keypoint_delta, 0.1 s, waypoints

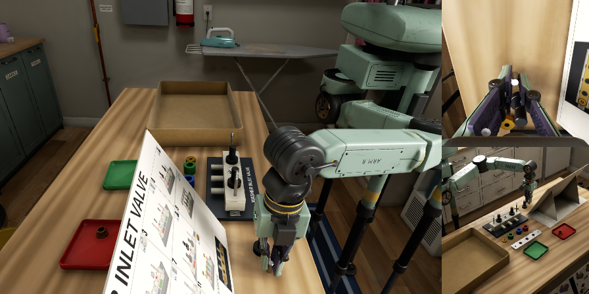R 116 471 355, 0 100 0, -100 0 -2, 9. Base. Camera 1383, 2 52 85, 100 -4 0

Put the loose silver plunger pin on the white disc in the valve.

R510460520496500500504500500 B500500500
